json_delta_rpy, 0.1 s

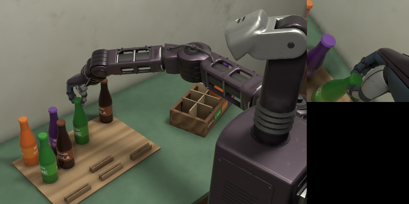R 710 -82 173, 7 -4 -100, 99 12 6, 17, tips 12 24 104, 20 53 106, 6 54 105, -8 34 55, -18 33 49. Base. Camera -159 553 915, 54 -62 -58, -75 -66 1

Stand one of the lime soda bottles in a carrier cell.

{"arm": {"grip": 0.01, "thumb": {"thumb_x": -0.9, "thumb_y": -0.5, "thumb_z": -0.1}, "index": {"index_x": 0.3, "index_y": -0.2, "index_z": -1.0}}}
